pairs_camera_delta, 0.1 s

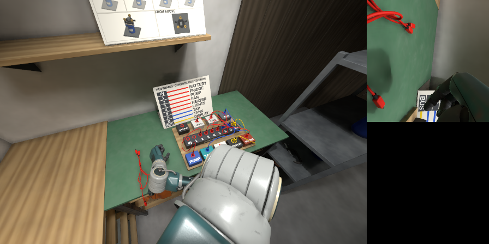R -102 169 678, 43 -8 90, -82 -45 35, 13, tips 15 27 124, 15 67 126, 7 44 73, -10 41 66, -22 40 59. Base. Head -54 49. Camera 1521, 0 -65 -76

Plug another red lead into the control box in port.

position x=-6 y=+31 z=+36 rotation rx=-1.9 ry=-3.3 rz=-5.0 grip=-1 thumb thumb_x=+0 thumb_y=+0 thumb_z=+0 index index_x=+0 index_y=-1 index_z=+0 middle middle_x=+0 middle_y=+0 middle_z=+0 ring ring_x=+0 ring_y=+0 ring_z=+0 little little_x=+0 little_y=+0 little_z=+0 | base forward=+0 left=+0 turn_left=+0.0
